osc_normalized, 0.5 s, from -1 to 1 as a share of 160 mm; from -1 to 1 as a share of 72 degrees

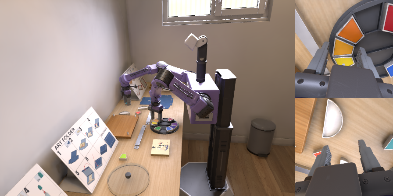R 616 -200 91, 0 0 -100, 54 -84 0, 60. L 363 -12 39, 0 0 -100, -81 59 0, 60. Base. Camera 281 1330 816, 10 -91 -41, -100 -8 -6

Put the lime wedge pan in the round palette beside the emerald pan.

[0.000, 0.000, 0.000, 0.000, 0.000, 0.000, -0.27, 0.263, 0.572, 0.350, 0.000, -0.002, 0.382, -0.27, 0.000, 0.000, 0.000]
